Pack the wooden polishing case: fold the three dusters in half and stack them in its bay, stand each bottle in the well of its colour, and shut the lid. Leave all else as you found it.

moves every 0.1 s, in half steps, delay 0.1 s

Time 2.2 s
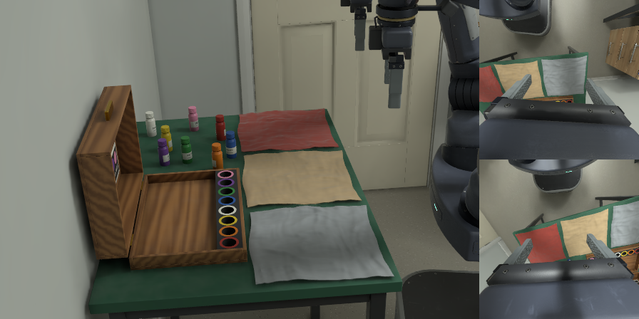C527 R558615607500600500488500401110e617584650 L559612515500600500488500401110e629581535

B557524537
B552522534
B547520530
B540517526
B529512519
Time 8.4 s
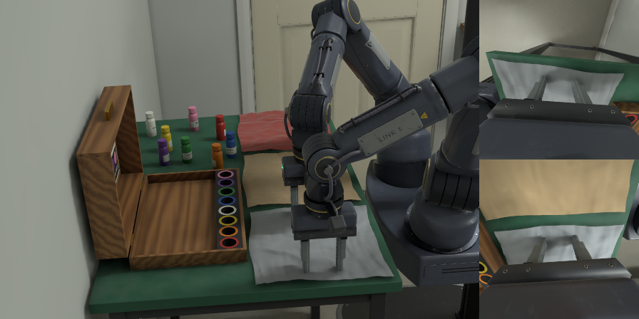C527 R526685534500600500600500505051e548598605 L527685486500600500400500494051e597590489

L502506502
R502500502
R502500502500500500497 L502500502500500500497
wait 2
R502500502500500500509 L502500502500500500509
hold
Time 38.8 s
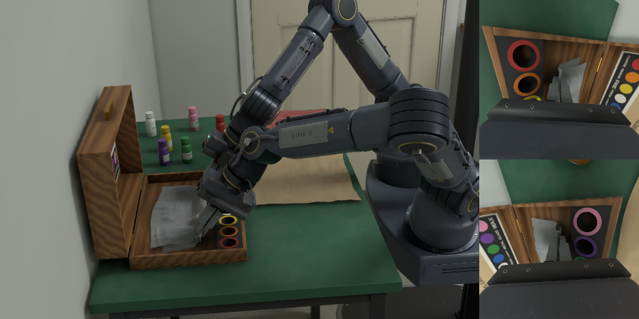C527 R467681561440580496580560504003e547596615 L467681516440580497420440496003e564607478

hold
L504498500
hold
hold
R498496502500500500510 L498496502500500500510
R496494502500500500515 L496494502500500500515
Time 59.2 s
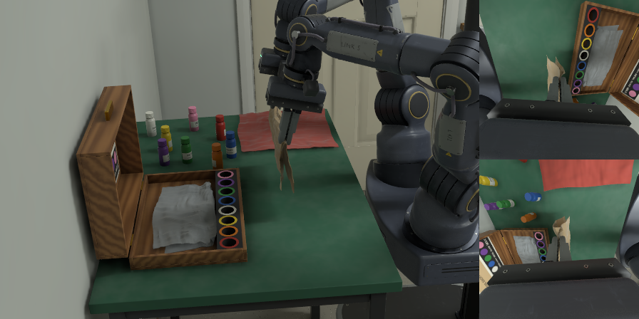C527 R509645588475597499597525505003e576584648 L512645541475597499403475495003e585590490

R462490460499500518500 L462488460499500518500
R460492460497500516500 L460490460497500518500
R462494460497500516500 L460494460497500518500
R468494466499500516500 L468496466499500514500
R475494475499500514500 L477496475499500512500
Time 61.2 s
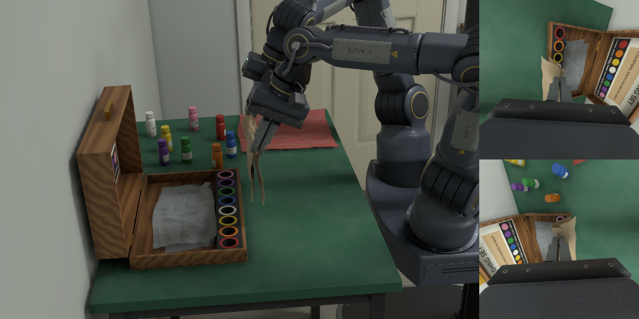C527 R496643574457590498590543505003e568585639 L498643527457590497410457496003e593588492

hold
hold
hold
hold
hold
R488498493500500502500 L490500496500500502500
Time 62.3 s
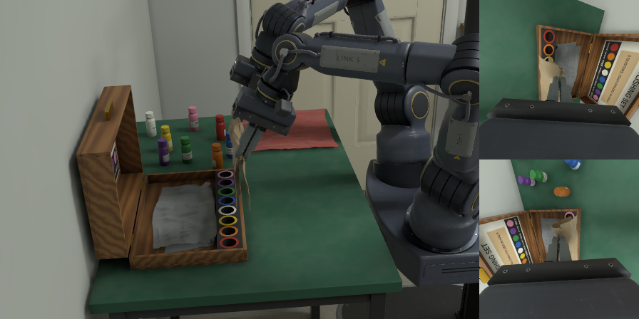C527 R487643570453588498588547505003e563586634 L489644523453588497412453495003e588591488

R453502480500500508500 L455502478500500508500e463522476
R453502482500500508500 L453504480500500508500
R453502482500500508500 L453504482500498508500
R453504484500498508500 L453504484500500508500
R453504488500498506500 L453504488500500508500
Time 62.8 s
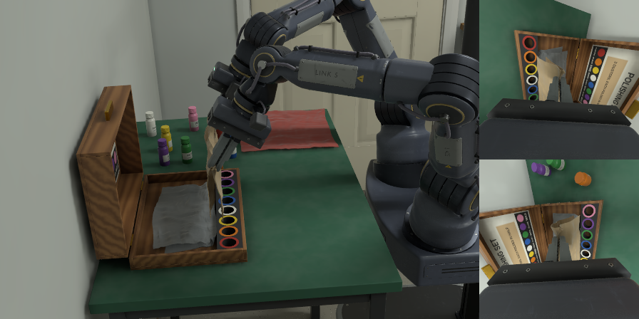C527 R474644564447585498584553505003e555589626 L476645517447585497415447495003e578597483

R452504492498500506500 L452506492500500508500
R452504494498500506500 L452506494
R456504498500500506500 L456506496498500504500
R458506500500500506500 L460506500500500506500
R460504500 L460506500500500506500
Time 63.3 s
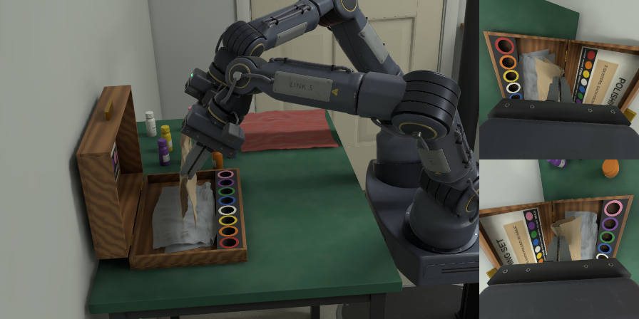C527 R460646561443582497582557505003e548594621 L463647514443582497418443496003e567602482

R460506498500500504500 L460506498
R462508498500500504500 L460506500500500504500
R462508500500500506500 L460506500500500506500
R462508500 L462508498e464524500
R462510500500500504500 L462510498500500504500e464526502
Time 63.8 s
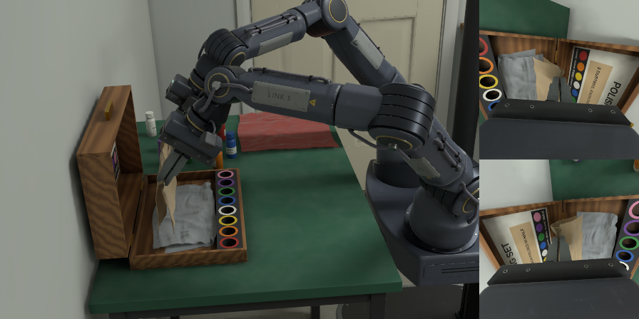C527 R449648561440580497580560505003e542599617 L451650514440580497420440496003e558607482

R462512498 L464512498e468524504
R468512500 L468512500
R474512501 L474514501
R482514501 L482514501498500502500
R488514501 L488512501
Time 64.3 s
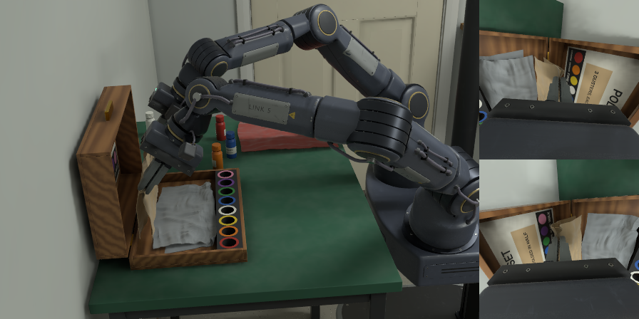C527 R440652560439579497579561505003e536605613 L442654513439579497421439496003e550613483

R492512502500500502500 L494510502500500502500
R496508502 L496510502
R500504500
hold
L502498500
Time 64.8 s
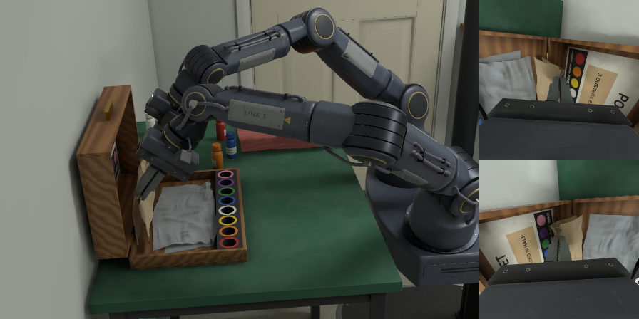C527 R438655560439579497579561505003e535607612 L441657513439579497421439496003e548614484

hold
hold
hold
R508502502 L508500502
R514504503 L512504503
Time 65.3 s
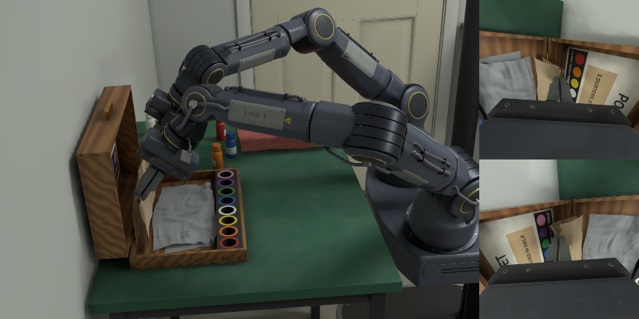C527 R438655560439579497579561505003e535607612 L441657513439579497421439496003e548614484

R518508503 L518508503500500500500
R520510503500500498500 L520512503500500498500
R522512503 L522512503
R524512503 L522512503
R522512503 L520512503
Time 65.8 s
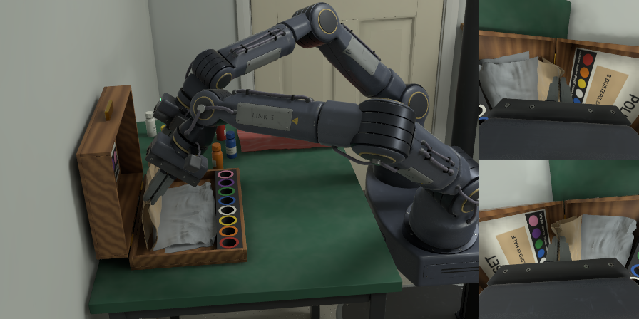C527 R443658560439580497579561505003e537604614 L445660513439579497421439496003e551613482

R522514503 L520512501500500498500
R520514503498500498500 L520512501
R520514503 L520512503
R520516503 L518514503
R520514503 L518514503
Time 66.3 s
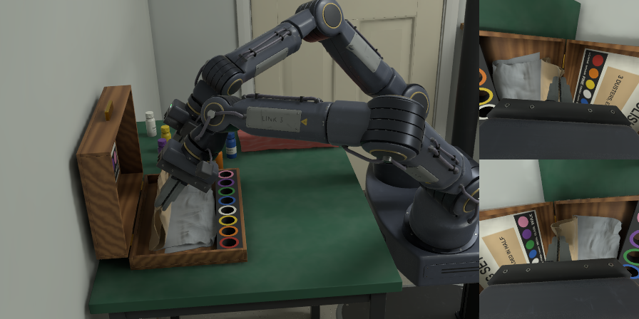C527 R448663561440580496580560504003e539602616 L450664514440580497420440496003e555611481

R516510503 L516510503
R512508503 L512506501e502504494
R508506502 L508504502
hold
hold
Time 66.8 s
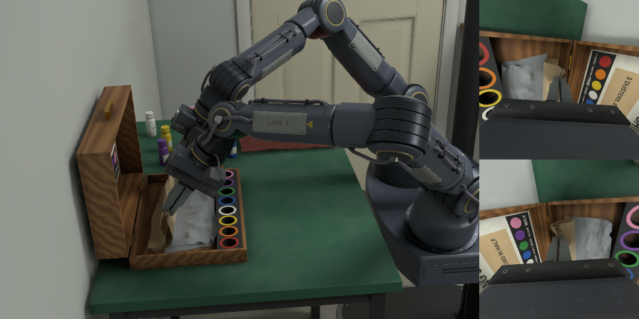C527 R451665561440580496580560504003e541600617 L453667514440580497420440496003e557610479

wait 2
R508502500 L506502500
R512506501 L510506500
R516510503 L516510503
R518514503500500502500 L518512503500500502500
R520514503e504496504 L520514503
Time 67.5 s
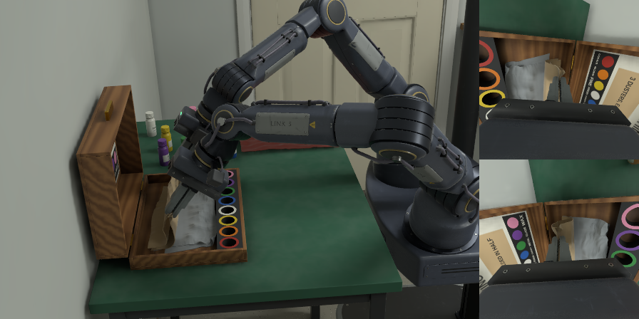C527 R453667561440580496580560504003e542599617 L455668514440580497420440496003e558610479

R520514503e502496504 L520514501
R520516505500500502500e504496502 L520514501500500502500
R520516503 L520512503
R520514503500500502500 L522512503
R520512503 L520512503500500502500
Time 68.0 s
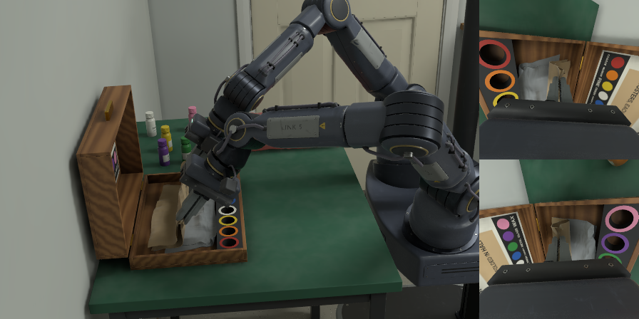C527 R458672561439579497579561505003e544598618 L460672514439579497421439496003e562608478

R522514503500500502500 L520512503
R520514501 L520512503500500502500
R520514503500500502500 L520510503
R520514503 L520510503500500502500
R518510501500500502500 L518510501
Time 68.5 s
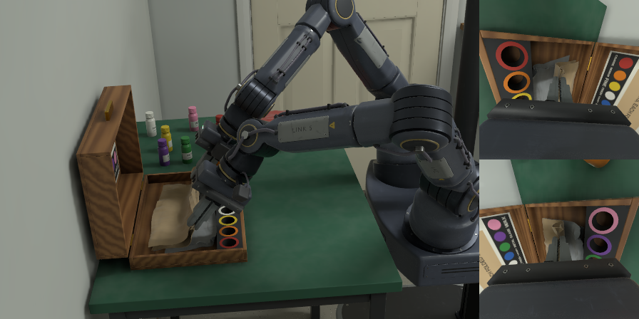C527 R463676562438578497578562504003e546596617 L465676515438578497422438496003e565606478

R514508501 L514508501498500502500
R508504502 L508502502
hold
hold
hold
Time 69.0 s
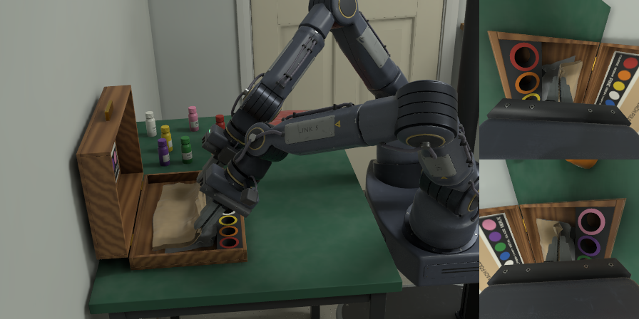C527 R466678562437578497578563505003e548595617 L468678515437578496422437496003e567605478

R498496502500500500510 L500496500500500500510
R496494502500500500515 L496494500500500500515
R496494502 L494492502
R496494502 L496492502
hold
R500496502
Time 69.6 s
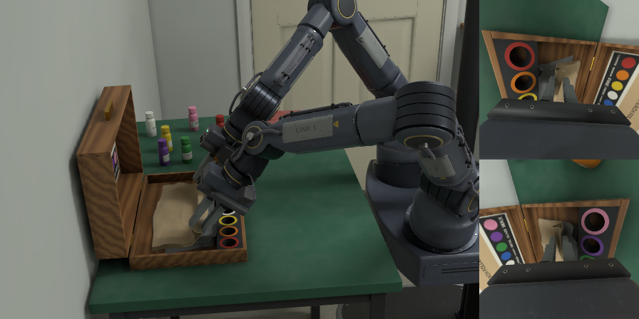C527 R465677562438578497578563505018e547595617 L467677515438578497422437496018e566605478

hold
hold
hold
R506496500 L506496502
R512494501 L512492503
R518490503 L516488503
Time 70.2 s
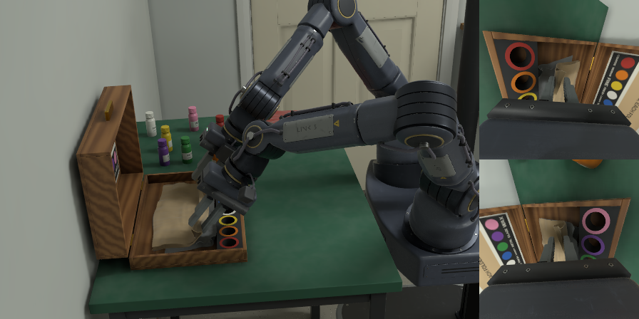C527 R465676562438578497578563505018e547595617 L467677515437578497422437496018e567605479

R518486503 L518486503
R518484503 L518484503e516494499
R520484503 L520484503e516492499
R522480501 L522482501e520488501
R524478501500500500503 L524476503500500500503
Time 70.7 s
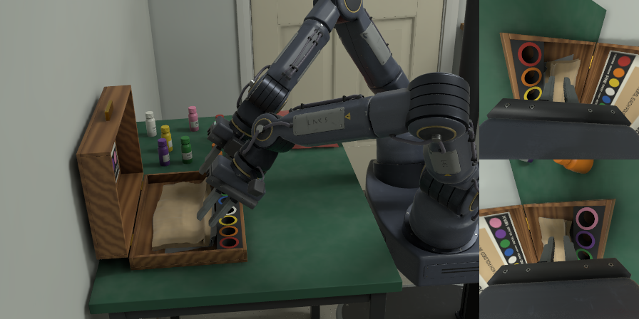C527 R470673562437578497578563505018e551593619 L472673515437578497422437496018e571602479

R530474503500500496500 L530472503500500494500
R534468504500500490505 L534468504500500490505
R534466504501500488500 L536466502501500488500
R532468504501500486506 L536466504501500488506
R528472503501500488500 L532470504501500488500
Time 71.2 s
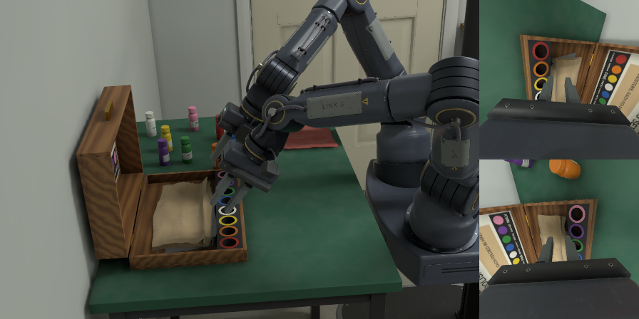C527 R478665562443582497582557505024e555590623 L480665515443582497418443496024e579597481

R522476503500500490500 L524478503500500490500
R512488503 L512488503
R506496500 L504494502
R502498500
hold
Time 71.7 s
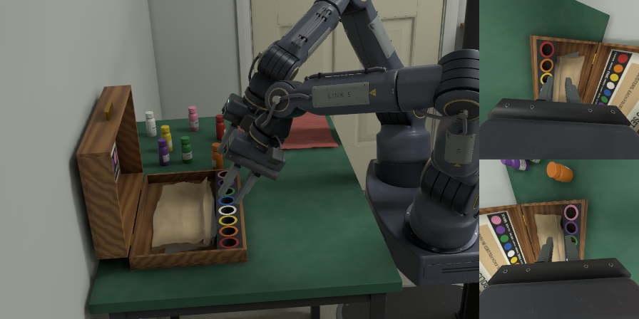C527 R482662563448585497585552505024e556589625 L484662516448585497415448495024e583595483

hold
hold
R515494519498500496500 L517494519500500496500
R532490538500500492504 L532490538500500492504
R545488556500500490500 L545486554501500488500
R553488567501502486506 L553488565501500486506
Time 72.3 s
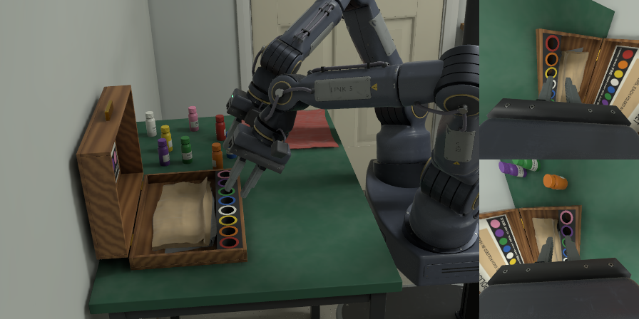C527 R486660568451587497587549505024e558588629 L488660521451587497413451495024e584594484

R555488573501500484500 L555488571501500486500
R552490575501500484508 L553490573501500484509e480502507
R550492576501500484500 L550492575501500484500e468506504
R546494578501500484503 L546492578501500484503e458508508
R540496578503500486500 L540494578501500486500e447510511
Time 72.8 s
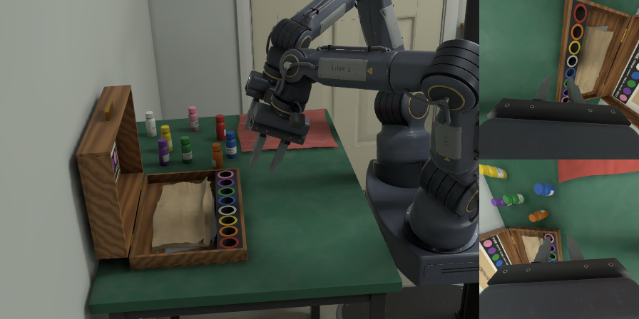C527 R500658588464593498593536505036e571585644 L502658540464593498407464495036e581593488

R536498582503500486503 L534498582501500486503
R530500584501500486500 L528502583501500486500
R526504585501500488503 L526504585501500488500
R522506585501500488500 L522506585503500488500
R520506587501500488503 L520506587503500488505
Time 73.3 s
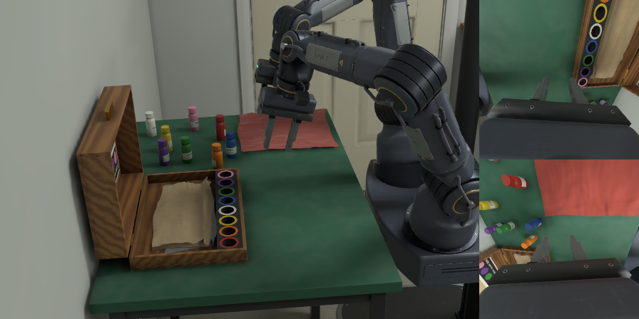C527 R508658610476597498597524506041e584585655 L510658563476597498403476495039e564596494

R518508585503500488500 L518508583500500490500
R518510585502502490500 L518510583500500490503e439520559
R518512587502502490500 L516512587502500490500e441524565
R516512585500500490506 L514514587502500490503e451522568
R514514585500500490500 L514516585500502492500e457522572
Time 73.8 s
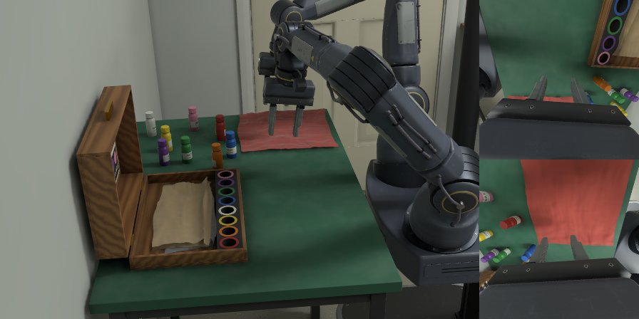C527 R513661634486599499599514505050e593585658 L515661587486599499401486494050e547601511

R514516585502500490503 L514518585500502492504
R514520581502500490500 L512520581500500490500
R514522581500500492500 L514522581502500490500
R515526571500500492500 L513526573502500492500
R513532563502500492504 L511532563502500494503
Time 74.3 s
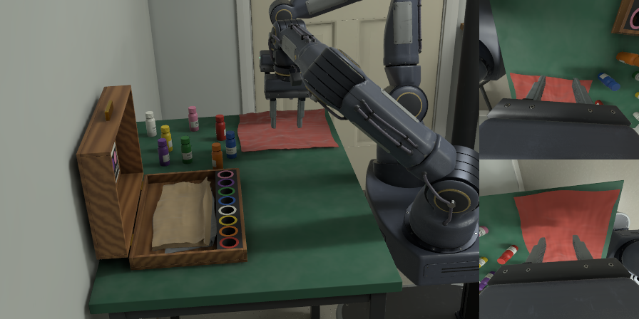C527 R516667657495600499600505505053e594585658 L518667610495600499400495495054e537607531

R509538553502500494500 L508538550500500494500
R508538540500500496500 L506540540502500496500e482532539
R507540526500500496500 L505540528502500498500
R503536512 L503536512
R504530504 L502530502
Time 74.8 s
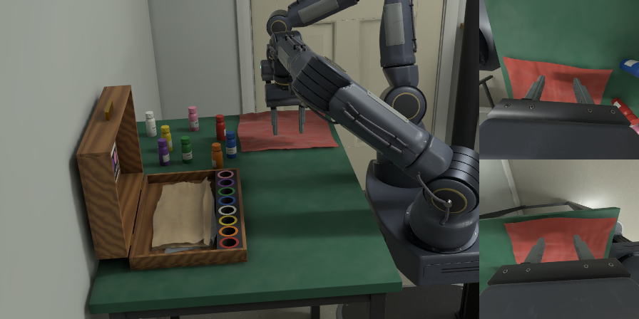C527 R518678669500600499600500505057e589585658 L519678621500600500400500495057e533615544

R502526500 L502526500
R500524498 L502526498
R502524498 L502524498
R502520498 L502520498
R502514498 L502514498
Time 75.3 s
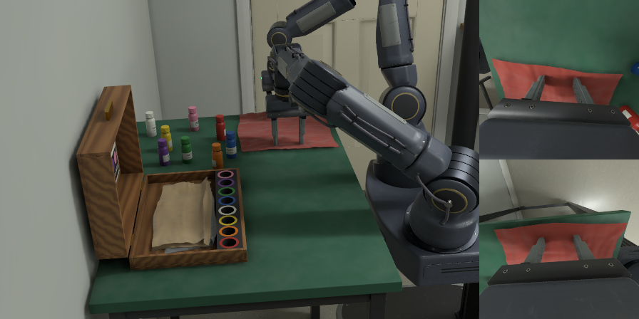C527 R518685669500600500600500505057e585586659 L520685622500600500400500495057e531617545

R502508498 L500508498
hold
hold
R502504498500500500493 L500504498500500500494
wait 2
R502504498500500500504
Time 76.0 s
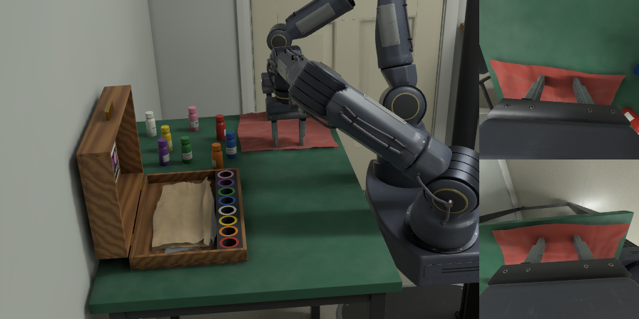C527 R518686669500600500600500505057e584586659 L520686622500600500400500495052e531618545

R502504498500500500497
hold
R502504498500500500491 L502506498500500500491
hold
hold
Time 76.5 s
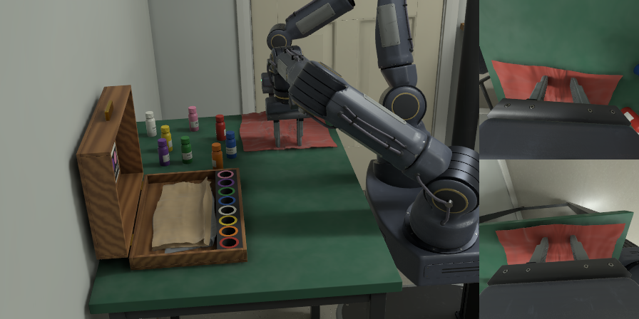C527 R518686669500600500600500505043e584586659 L520686622500600500400500494044e531618545

hold
R502504498500500500492 L502506498500500500493
hold
hold
hold
R502506498500500500492 L500506498500500500490
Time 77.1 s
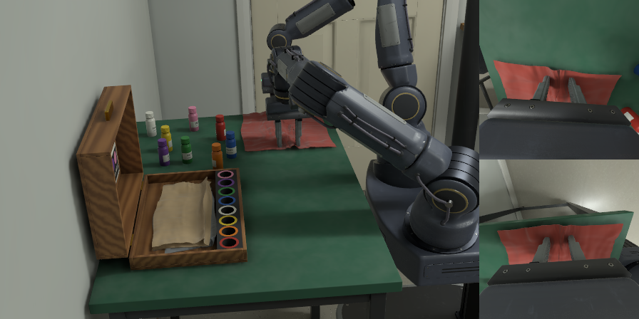C527 R518686669500600500600500505036e584586659 L520686622500600500400500494037e531618545

L500506498500500500490
hold
hold
hold
hold
R502498498 L502498498
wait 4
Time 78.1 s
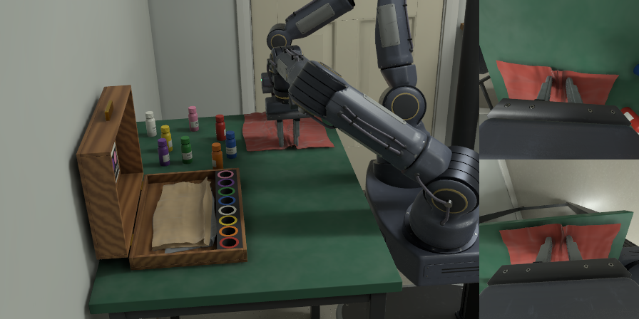C527 R518686669500600500600500505028e584586659 L520686622500600500400500494027e531617545

R500502500 L502502500
R500504500500500500495 L500504500500500500495
hold
hold
hold
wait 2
